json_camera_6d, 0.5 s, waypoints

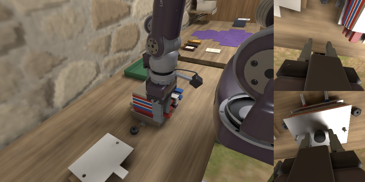R 75 -41 692, 7 83 55, 55 -49 67, 50. L 78 70 527, 6 83 55, 55 -49 68, 41. Base. Camera 1324, -6 -83 -56
{"right": {"position": [0.075, -0.041, 0.692], "rotation": [-0.831, -0.255, 0.494, 0.551, -0.492, 0.674], "gripper": 0.050}, "left": {"position": [0.078, 0.070, 0.527], "rotation": [-0.833, -0.262, 0.487, 0.549, -0.491, 0.676], "gripper": 0.041}, "base": [0.000, 0.000, 0.000]}

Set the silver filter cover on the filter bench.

{"right": {"position": [0.076, -0.040, 0.692], "rotation": [-0.833, -0.256, 0.491, 0.550, -0.492, 0.675], "gripper": 0.010}, "left": {"position": [0.078, 0.069, 0.527], "rotation": [-0.832, -0.262, 0.488, 0.551, -0.491, 0.675], "gripper": 0.041}, "base": [0.000, 0.000, 0.000]}
